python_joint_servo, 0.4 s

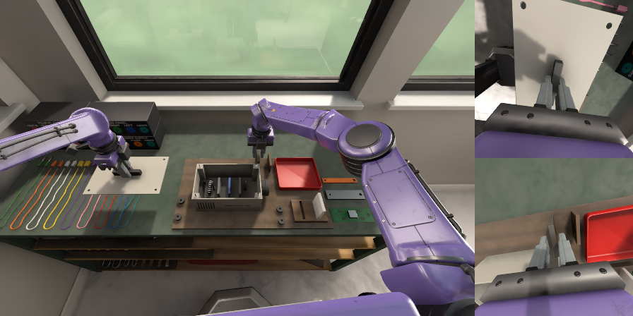R joints 92 13 57 51 91 78 15, 638 -144 96, 0 0 -100, -10 -100 0, 22. L joints 111 54 55 93 -53 -86 -38, 537 319 180, 0 0 -100, 100 -9 0, 13. Torso joints 817. Base. Head -6 52. Camera 126 -7 727, 62 -6 -78, -10 -100 0
right.servo_j([1.604, 0.227, 0.993, 0.882, 1.595, 1.369, 0.267])
right.gripper.move(0.022)
left.servo_j([1.941, 0.950, 0.958, 1.620, -0.930, -1.497, -0.657])
left.gripper.move(0.013)
torso.move(0.817)
base.move(0.000, 0.000, 0.000)
head.move(-0.100, 0.900)

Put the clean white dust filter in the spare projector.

right.servo_j([1.791, 0.474, 0.947, 1.306, 1.551, 1.335, 0.410])
left.servo_j([1.942, 0.950, 0.958, 1.623, -0.930, -1.497, -0.654])
left.gripper.move(0.007)
